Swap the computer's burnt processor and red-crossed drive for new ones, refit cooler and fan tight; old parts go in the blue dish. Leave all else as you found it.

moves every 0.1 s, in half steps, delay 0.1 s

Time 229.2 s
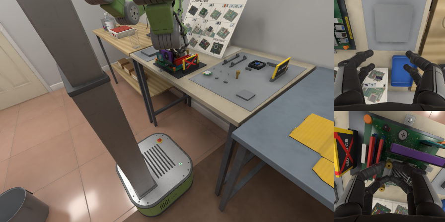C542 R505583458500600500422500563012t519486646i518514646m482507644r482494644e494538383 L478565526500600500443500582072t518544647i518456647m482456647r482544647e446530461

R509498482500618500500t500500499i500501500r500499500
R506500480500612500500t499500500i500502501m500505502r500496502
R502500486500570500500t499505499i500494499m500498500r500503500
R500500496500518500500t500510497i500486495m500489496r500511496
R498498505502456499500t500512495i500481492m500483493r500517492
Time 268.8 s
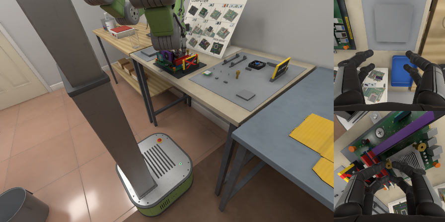C542 R507583455500600500483500599010t519486646i518512645m482506645r482495645e495538381 L478565526500600500443500582072t518544647i518456647m482456647r482544647e446531461

R490498511501388502500t500508497i500488495m500490495r500511495
R492498506501428502500t500502500i500496499m500496499r500504499
R498498501502482499500t500499500i500501500m500501500r500499500
R506498493502546499500t500499500i500501500m500501500
R509500487500594500500t500501499i500499499m500499499r500501499
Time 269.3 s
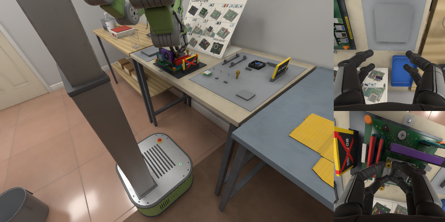C542 R505583458500600500422500563012t519485646i518513646m482507645r482494646e494537383 L478565526500600500443500582072t518544647i518456647m482456647r482544647e446531461

R509500481500616500500t500501499i500500499m500499499r500501499
R504498480500612500500t499501500i500499500m500500501r500500501
R502498486500570500500t499506498i500491497m500493497r500507497
R502498495500526500500t499511496i500484494m500485493r500515493
R501500497t500512495i500482492m500483491r500517491
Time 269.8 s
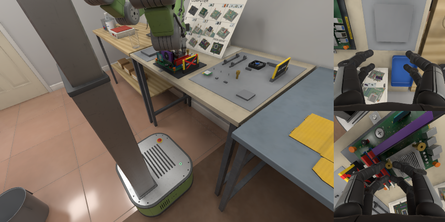C542 R507583455500600500495500600012t518485646i518513646m482507645r482493645e495539380 L478565526500600500443500582072t518544647i518456647m482456647r482544647e446531461

Rm500484492r500516492
Ri500484494m500485493r500515493
Ri500485494m500486493r500514493
R499498498500494500500t500510496i500486494m500487494r500513494
R499498503500458500500t500509496r500512494
R497500508500420500500t500509497i500487495m500488495
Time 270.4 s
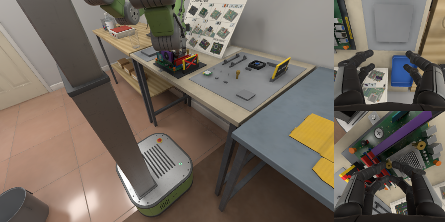C542 R507583455500600500491500600010t518486645i518512645m482506645r482495645e495539381 L478565526500600500443500582072t518544647i518456647m482456647r482544647e446531461

R494500511500402500500t500508497m500489495r500511495
R492498511502404499500t500506498i500491496m500492496r500508496
R495498504502440499500t500502499i500497499m500497499r500503499
R499500498500486500500t500500499i500501500m500501500r500499500
R504500494500538500500t500499500i500501500m500501500r500499500
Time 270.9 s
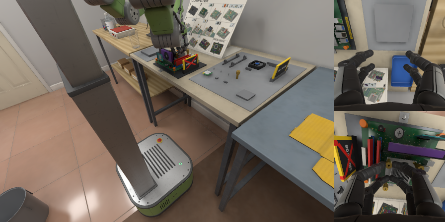C542 R506583457500600500430500572011t519486646i518513646m482506645r482494645e494537383 L478565526500600500443500582072t518544647i518456647m482456647r482544647e446531461

R507498488500580500500t500501500i500499500m500499500r500501500
R506498484500600500500t500499500i500500499m500500499r500500499
R503498483500596500500i500498500m500499500r500501500
R501500488500560500500t500506498i500491497m500492497r500508497
R500500496500514500500t500511496i500484493m500485493r500515493
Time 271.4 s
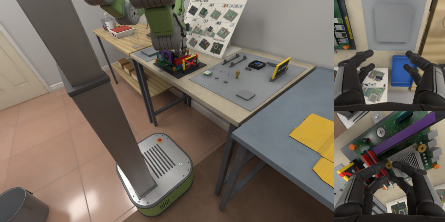C542 R507583455500600500493500600014t519484646i518514646m482507645r482493645e495538381 L478565526500600500443500582072t518544647i518456647m482456647r482544647e446531461

R497498504500454500500t500512496i500482492m500483492r500517492
R496496511500406500500i500482492r500516492
R493494512500382500500m500484492r500516492
R490494511502386499500
R492494506503428501500t500511495
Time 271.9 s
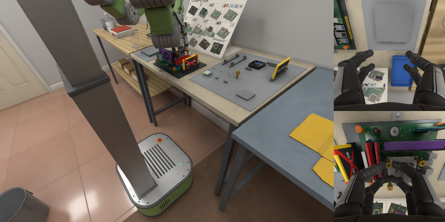C542 R506582457500600500435500576010t519486646i518512645m482505645r482495645e495537382 L478565526500600500443500582072t518544647i518456647m482456647r482544647e446531461

R496494500501472502500
R499496498500496500500
hold
hold
hold
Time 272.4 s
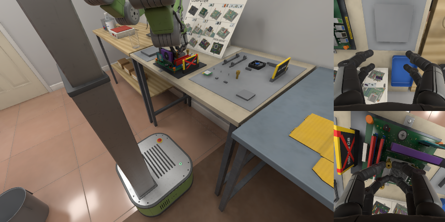C542 R505582458500600500420500561010t519487646i518512645m482505645r482495645e494536383 L478565526500600500443500582072t518544647i518456647m482456647r482544647e446531461

R499486498
R499474498
R499460498
R500454496
R506450493
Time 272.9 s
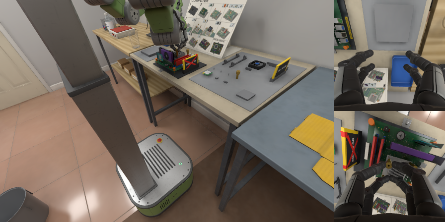C542 R505576458500600501421500561010t519487646i518512645m482505645r482495645e495535384 L478565526500600500443500582072t518544647i518456647m482456647r482544647e446531461

R514454487
R526468476500498500500
R539482466
R559494452498496501500
R575498443
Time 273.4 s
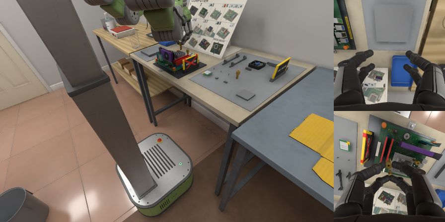C542 R512567453500600501420499560010t519487646i518512645m482505645r482495645e496532382 L478565526500600500443500582072t518544647i518456647m482456647r482544647e446531461

R584502434499494498500
R587502430499494498500
R588502430499494498500
R590500429500494500500
R590502429499494498500
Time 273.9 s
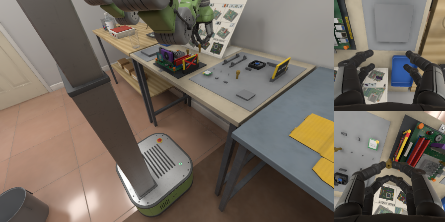C542 R535568435499600501417499556010t519487646i518512645m482505645r482495645e500532372 L478565526500600500443500582072t518544647i518456647m482456647r482544647e446531461

R588502430499494498500t500512495i500484493
R586502433499494498500
R578504437497494499500
R564514448
R547524463
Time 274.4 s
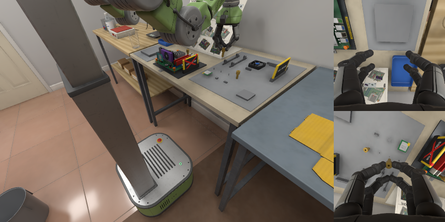C542 R557569418499600500414499551010t519487646i518512645m482505645r482495645e505531367 L478565526500600500443500582072t518544647i518456647m482456647r482544647e446531461

R530540475
R519550484
R507550492
R500540496
R499522498
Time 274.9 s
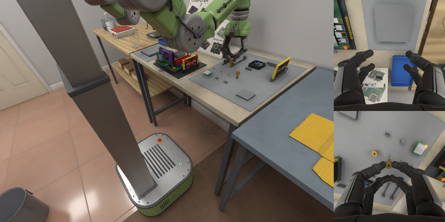C542 R563580414499600500414500551010t519487646i518512645m482505645r482495645e507535366 L478565526500600500443500582072t518544647i518456647m482456647r482544647e446531461

R499506498e490468494
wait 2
Re493464494
Re493464494
Re493464494
R497498499
hold
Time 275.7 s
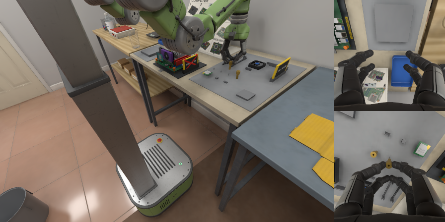C542 R563582414500600500414500551010t519487646i518512645m482505645r482495645e506536365 L478565526500600500443500582072t518544647i518456647m482456647r482544647e446531461

hold
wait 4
R501510497
R502520499502500499500
R500522500
R499516498
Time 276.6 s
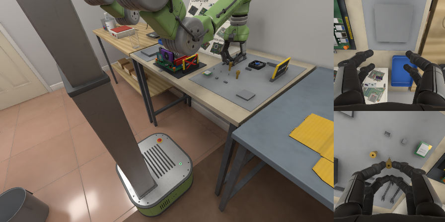C542 R563584414500600500414500551010t519487646i518512645m482505645r482495645e506537365 L478565526500600500443500582072t518544647i518456647m482456647r482544647e446531461

hold
R499502498
hold
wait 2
R498504496
R498508496
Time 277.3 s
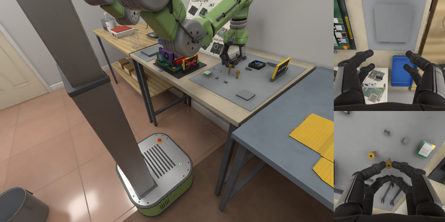C542 R564587414500600500414500551010t519487646i518512645m482505645r482495645e505537365 L478565526500600500443500582072t518544647i518456647m482456647r482544647e446531461

R499510498
R499510498
R499510498
R499508498t500513494i500485494
R499506498
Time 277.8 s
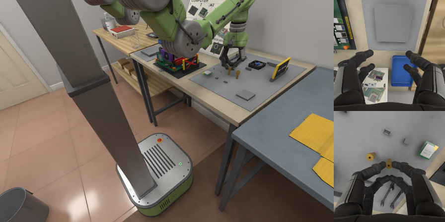C542 R563590414500600500414500551010t519487646i518512645m482505645r482495645e505538364 L478565526500600500443500582072t518544647i518456647m482456647r482544647e446531461

hold
hold
R499500498500498500500t500509496i500487495m500488494r500512494
Rt500503499i500496499m500496498r500504498
Rt500499500i500501500m500501500r500499500
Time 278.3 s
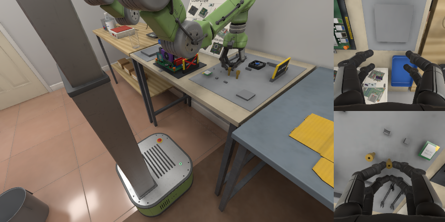C542 R563590414500600500414500551010t519487645i518513646m482506645r482495645e505538364 L478565526500600500443500582072t518544647i518456647m482456647r482544647e446531461

R499496498t500499500i500501500m500501500r500499500
R499478498500502500500t500498500i500501500m500501500r500499500
R499456498t500498500i500502500m500502500r500498500
R499438498t500497500i500503500m500503500r500497500
R497432499m500507500r500493500
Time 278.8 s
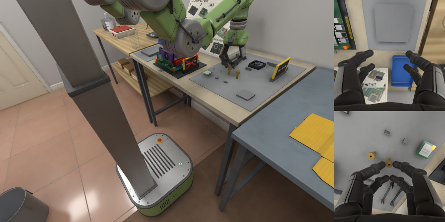C542 R564586414500600500414500551015t519484646i518515646m482508646r482492645e505537365 L478565526500600500443500582072t518544647i518456647m482456647r482544647e446531461

R491440509m500508501r500492501
R482454517500502500500t500500501m500507501r500493501
R471472533500516500500t500500501r500495501
R460486547500534500500m500503500
R446494563501554502500
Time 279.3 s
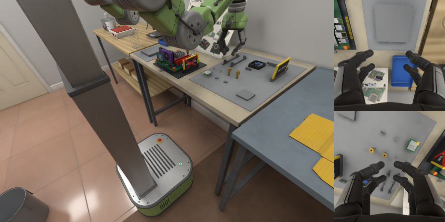C542 R560572418501600500416500555020t519482646i518518646m482517646r482483646e506533367 L478565526500600500443500582072t518544647i518456647m482456647r482544647e446531461

R434498575501568502500t500499500m500501500e496500533
R428498582501576502500e494494538
R427496585500580500500e493492541
R427496585500582500500e494496549
R427498585503580501500
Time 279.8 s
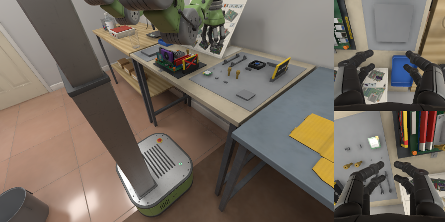C542 R543572438501600499463501593021t519481647i518518646m482518646r482482646e505533376 L478565526500600500443500582072t518544647i518456647m482456647r482544647e446531461

R430498582503576501500
R436496575503570501500
R447500560503554501500
R461504545503536501500
R475514527503518501500
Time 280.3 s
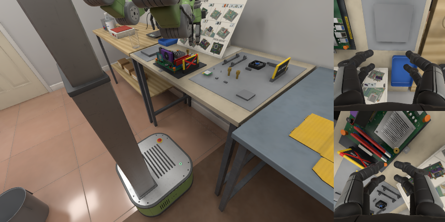C542 R526572459501600499527501596021t519481647i518518646m482518646r482482646e502532389 L478565526500600500443500582072t518544647i518456647m482456647r482544647e446531461

R488524512
R495536503
R499540498
R498536496
R499528498
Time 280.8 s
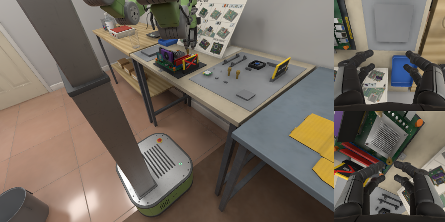C542 R522579463500600500534500594021t519481647i518518646m482518646r482482646e501534391 L478565526500600500443500582072t518544647i518456647m482456647r482544647e446531461

R499516498
hold
hold
hold
hold
Rt500503500i500498500m500498500r500503500
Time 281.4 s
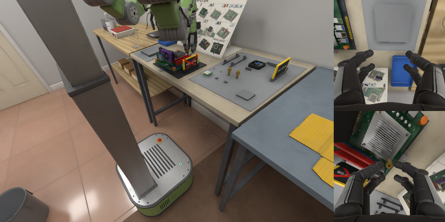C542 R522583463500600500534500594021t519481647i518518646m482518646r482482646e501535390 L478565526500600500443500582072t518544647i518456647m482456647r482544647e446531461

Rt500505500i500496500m500496500r500505500
Rt500505500i500496500
Rt500505500i500496500m500496500r500504500
Rt500502499i500497499m500498499r500503499
R501500497500492500500t500506497i500490496m500492497r500509496
R502500504500450500500t500510495i500484493m500486494r500514493
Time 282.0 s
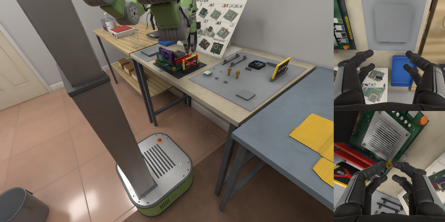C542 R522583463500600500534500594013t519486647i518515647m482514646r482488646e501535390 L478565526500600500443500582072t518544647i518456647m482456647r482544647e446531461

R501498513500406500500t500511495i500483493m500486494r500514494
R499498516500384500500t500511495i500482492
R496498515500378500500t500512495i500482492m500490495r500510496
R491498513500380500500
R488498512502378499500
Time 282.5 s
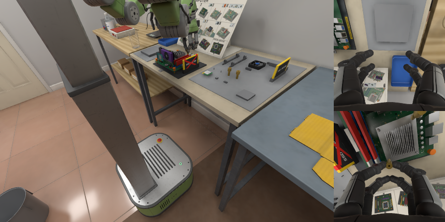C542 R522583467500600500457500590010t519487646i518513646m482507643r482495643e501532393 L478565526500600500443500582072t518544647i518456647m482456647r482544647e446531461

R486498509502380499500
R483498506500380500500
R481498502500378500500
R481498498501378502500
R481498493500380500500
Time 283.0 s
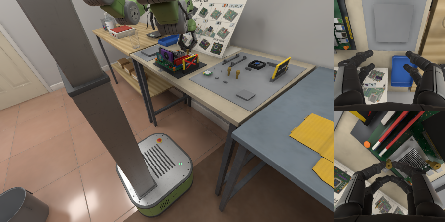C542 R518583469500600500400500502010t519487646i518513646m482507643r482495643e500530395 L478565526500600500443500582072t518544647i518456647m482456647r482544647e446531461

R481498489500380500500
R484498485500378500500
R488498484500380500500
R491498480500380500500
R494498478500378500500
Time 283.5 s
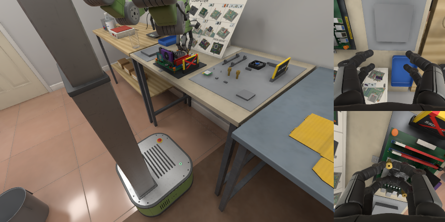C542 R515583467500600500453500412010t519487646i518513646m482507643r482495643e498530392 L478565526500600500443500582072t518544647i518456647m482456647r482544647e446531461

R499498478500378500500
R501498479500388500500t499509496i500487494m500492496r500507496
R500498487500430500500t500503499i500495499m500497499r500502499
R500498496500482500500t500499500i500501500m500501500r500499500
R495498504500544500500t500499500i500501500r500499500
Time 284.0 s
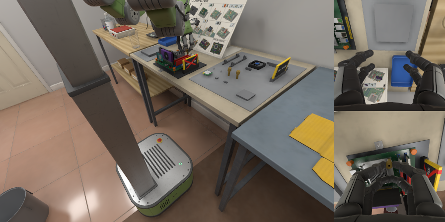C542 R514583463500600500546500411011t519487646i518513646m482507643r482495643e498530387 L478565526500600500443500582072t518544647i518456647m482456647r482544647e446531461

R494498511500594500500t500498500i500501500m500502500r500498500
R499500516500618500500t500498500i500502500m500502500r500498500
R503498516500622500500t500497500m500503500r500498500
R507498514500620500500t500499500m500502500r500498500
R510498513500620500500t500499500m500503501r500495501
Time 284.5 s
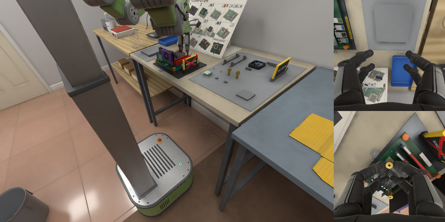C542 R514583466500600500471500404017t519483646i518516646m482510644r482492643e498530391 L478565526500600500443500582072t518544647i518456647m482456647r482544647e446531461

R513498509500622500500i500501500m500505502r500493502
R514498507502622499500m500505502r500493502
R515498504502620499500i500501500m500505502r500494502
R517498499500620500500t499499500i500501500
R518498496500622500500
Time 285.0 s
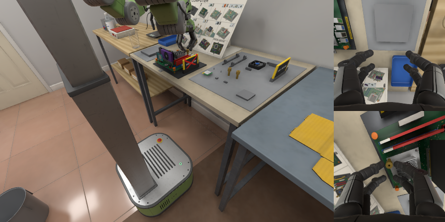C542 R517583469500600500401500483019t519482646i518517646m482516646r482484646e500530394 L478565526500600500443500582072t518544647i518456647m482456647r482544647e446531461

R518500491500622500500
R515498489500620500500m500501500
R513498485500620500500
R509500481500622500500
R506498480502620499500t500502500i500498500m500498500r500502500
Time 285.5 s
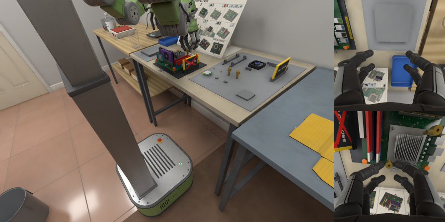C542 R522583467500600500441500581021t518481646i518518646m482518646r482482646e501532394 L478565526500600500443500582072t518544647i518456647m482456647r482544647e446531461

R501498479500620500500t500503499i500495499m500495499r500504499
R500498480500612500500t500501500i500498500m500498500r500501500
R499500487500572500500t500504500i500496500m500496500r500504500
Ri500501501m500496501r500503501
Rt500504500i500501500r500504500
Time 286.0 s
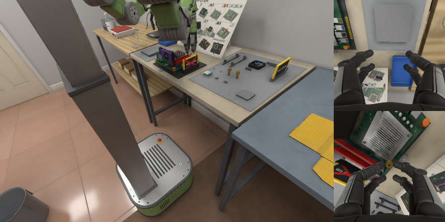C542 R522583463500600500532500595015t518484646i518515646m482515646r482485646e501535390 L478565526500600500443500582072t518544647i518456647m482456647r482544647e446531461

R501498497t500502499i500495498m500497498r500503499
Rt500506497i500488495m500492495r500508496
Rt500505498i500490497m500494497r500505497
R500498500500492500500t500506498m500495499r500505498
R500498504500452500500
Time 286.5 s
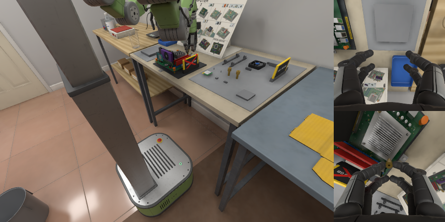C542 R522583463500600500534500594012t518486646i518514646m482507643r482492644e501535390 L478565526500600500443500582072t518544647i518456647m482456647r482544647e446531461

R501498511500406500500i500491497
R499498516500382500500t500507497i500490496m500497498r500504498
R494498516502380499500t500508497i500487495m500495497r500506498
R491498513502380499500t500510496i500485494m500493496r500508497
R487498510500380500500t500511495i500484493m500491496r500509496
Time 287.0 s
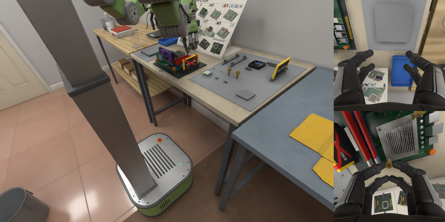C542 R522583467500600500457500590011t518486646i518513646m482506644r482493644e501532393 L478565526500600500443500582072t518544647i518456647m482456647r482544647e446531461

R486498509500378500500t500513494i500482492m500490495r500511495
R483498506500378500500m500489494r500512494
R480498500500378500500i500481492
R480498496500380500500m500489495
R483498492500380500500
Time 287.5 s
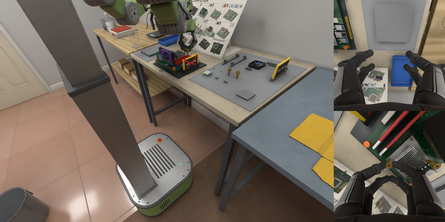C542 R518583469500600500400500502010t518487646i518513646m482505643r482494644e500530395 L478565526500600500443500582072t518544647i518456647m482456647r482544647e446531461

R484498490500380500500
R487498486500378500500
R488498484500378500500
R493498481500378500500
R497498479500378500500
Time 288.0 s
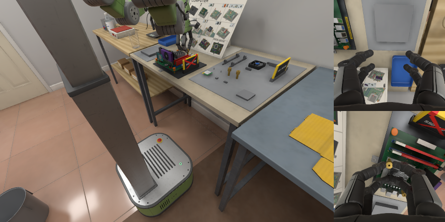C542 R514583467500600500453500412010t518487646i518513646m482505643r482494644e498530392 L478565526500600500443500582072t518544647i518456647m482456647r482544647e446531461

R501498479500380500500
R504498480500380500500
R507498481500380500500
R512498483500378500500
R514498487500378500500
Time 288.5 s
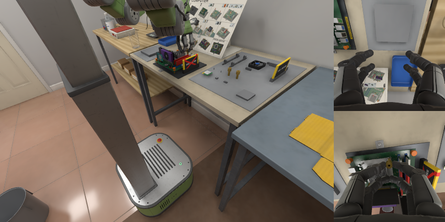C542 R515583462500600500558500418010t518487646i518513646m482505643r482494644e498529387 L478565526500600500443500582072t518544647i518456647m482456647r482544647e446531461

R515498489500386500500t500509496i500486494m500491496r500508496
R510498493500430500500t500503499i500495498m500497499r500503499
R501498497500482500500t500499500i500501500m500501500r500499500
R491498500500546500500t500499500m500501500r500499500
R486498502500594500500t500499500i500502500m500502500r500498500
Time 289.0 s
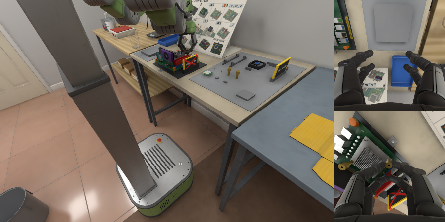C542 R517583461500600500598500479012t518486646i518514646m482506644r482493644e498527386 L478565526500600500443500582072t518544647i518456647m482456647r482544647e446531461

R486498507500616500500t500498500i500502500m500502500r500498500
R487500510500620500500t500497500i500503500m500503500r500498500
R489500514500622500500i500502500m500502500r500498500
R493500514500622500500t500499500m500505501r500495501
R499498516502620499500i500501500m500506502r500494502
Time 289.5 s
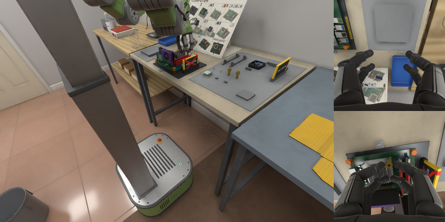C542 R514583463500600500536500407019t518482646i518517647m482510644r482490644e498529388 L478565526500600500443500582072t518544647i518456647m482456647r482544647e446531461

R502498514502620499500m500507502r500494502
R507498514500622500500r500495501
R509498514500622500500m500503501r500497501
R511498510500622500500m500502501
R514498507500622500500t500499500
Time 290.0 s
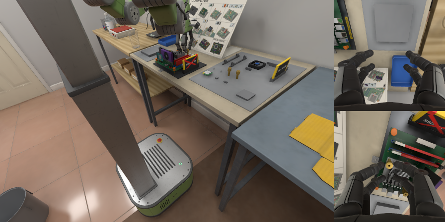C542 R515583468500600500433500426020t518482646i518518647m482517646r482483646e499530393 L478565526500600500443500582072t518544647i518456647m482456647r482544647e446531461

R517498503502620499500r500499500
R518498500502620499500
R518498496500620500500
R518498491500622500500
R516498488500622500500
